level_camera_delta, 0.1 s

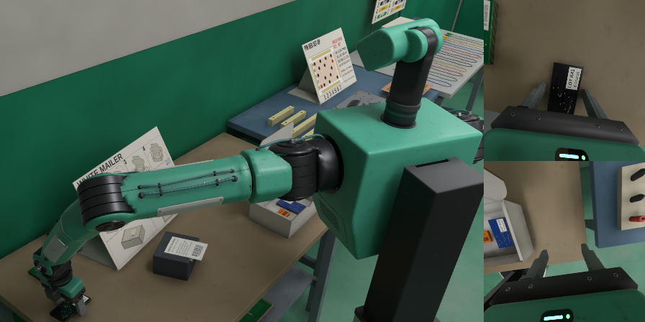R 452 1011 1725, -11 99 8, 57 0 82, 67. L -369 1138 1039, 8 98 16, 88 0 -48, 76. Base. Camera 1152, 5 52 85, 100 -9 0

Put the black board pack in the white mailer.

R500499500 L500501500500500501472 B500500500
